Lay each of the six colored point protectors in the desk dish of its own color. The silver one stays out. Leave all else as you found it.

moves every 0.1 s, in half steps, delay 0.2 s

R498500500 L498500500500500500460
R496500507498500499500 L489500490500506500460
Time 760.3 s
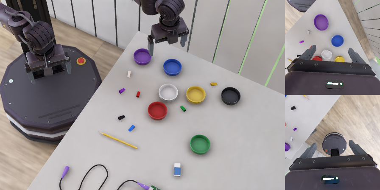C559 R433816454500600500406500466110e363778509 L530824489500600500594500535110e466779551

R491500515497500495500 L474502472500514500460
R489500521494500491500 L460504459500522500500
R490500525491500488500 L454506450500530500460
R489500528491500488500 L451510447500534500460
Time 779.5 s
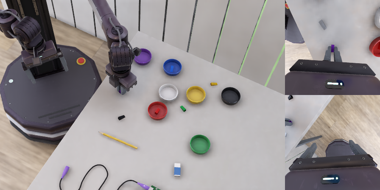C559 R427836468520597484407513464110e341801523 L490856464500600499572500431009e457800548

L510446524505500497500
L520444544507500494500e504504524
L531458564509500494500e508504539
L536476575509500494500e503504545
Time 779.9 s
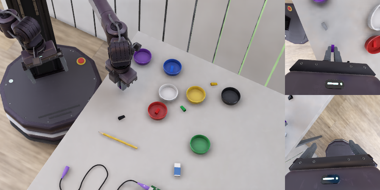C559 R427836468520597484407513465110e341801523 L491848466502600501572500431009e457800549

L539488581507500494500
L538496583507500494500
L538504583508500492500
L539512579508500492500
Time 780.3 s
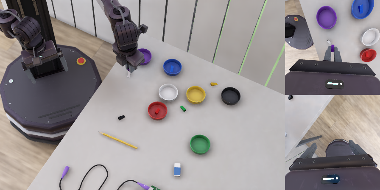C559 R427836468520597484407513464110e341801523 L499841482507600507572500431009e457801558

L533520564507500494500
L523526548505500497500
L512522530503500497500
L503516514501500498500
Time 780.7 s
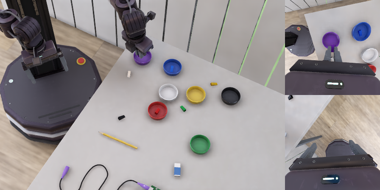C559 R427836468520597484407513464110e341801523 L508843498512599512572500431009e457801569

L499508504
hold
hold
L498518500
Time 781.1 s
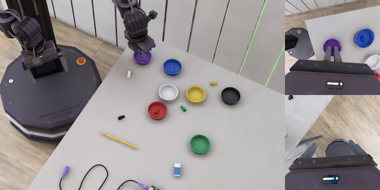C559 R427836468520597484407513465110e341801523 L510847502513598514572500431009e458800572

L498534500
L499532502
L499522502
L498512500
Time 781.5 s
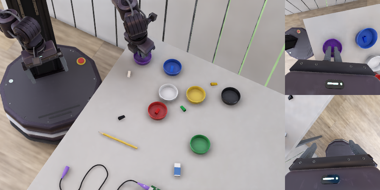C559 R427836468520597484407513464110e341801523 L509851502513598514572500431009e459800573

hold
hold
hold
L499500502500500500517
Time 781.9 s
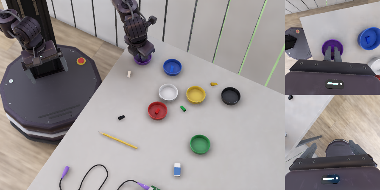C559 R427836468520597484407513464110e341801523 L509854502513598514572500431009e459800573

hold
hold
hold
hold
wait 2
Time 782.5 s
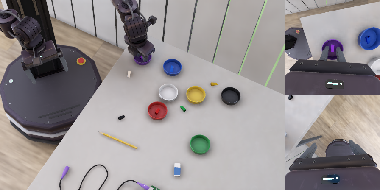C559 R427836468520597484407513464110e341801523 L509854502513598514572500431026e459800573

hold
L498478500500502502500
L497458497499504502500
L493452471497506503500
L484456444495508505500
L478468421495510505500
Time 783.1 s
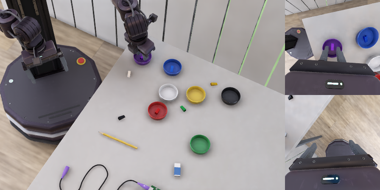C559 R427836468520597484407513464110e341801523 L509849501512598513571500430026e458800572

L475480411497510505500
L474488408497508505500
L472492406495508505500
L472496406493508506500
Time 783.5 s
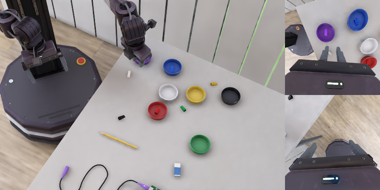C559 R427836468520597484407513465110e341801523 L505842485509599510566501425026e459801559

L472498408493508506500
L474502408495510505500
L474506406495510503500
L474512408493508504500
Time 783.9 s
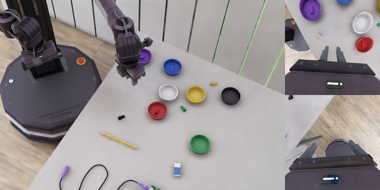C559 R427836468520597484407513465110e341801523 L499841465505600506562501421026e462799544

L474516414493508506500
L477520427495508505500
L484522446495506503500
L491520471496504501500
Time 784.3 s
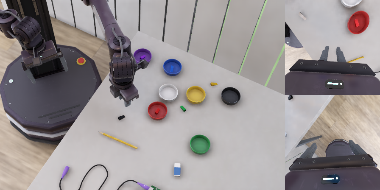C559 R427836468520597484407513465110e341801523 L493844444502600502556501417026e464793529

L495516489498502500500
hold
L500502502498500500500
hold
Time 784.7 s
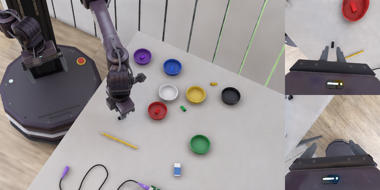C559 R427836468520597484407513464110e340801523 L490848436500600501553501415026e466789523

hold
L499518502
L499536504
L501534504
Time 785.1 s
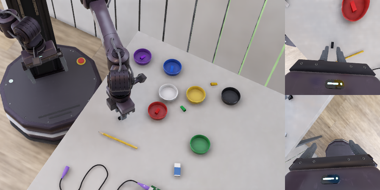C559 R427836468520597484407513464110e341801523 L490848436500600500553500415026e465790523

L500522502
L498512500
L498504500
hold
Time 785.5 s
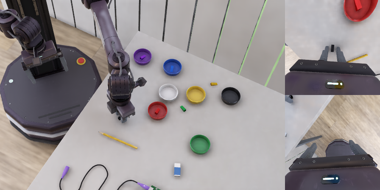C559 R427836468520597484407513464110e341801523 L490855437500600500553500415026e466789523

hold
L499500502500500500474
hold
hold
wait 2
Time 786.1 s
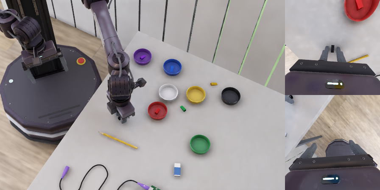C559 R427836468520597484407513464110e341801523 L490856437500600500553500415026e466789523

hold
hold
hold
L500478502500506498500
L503458503499512496500
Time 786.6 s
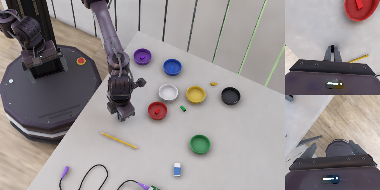C559 R427836468520597484407513464110e341801523 L490856437500600500553500415009e466789523

L525446508500516494500
L549444514502520491500
L571448519502522491500
L585456524502522491500
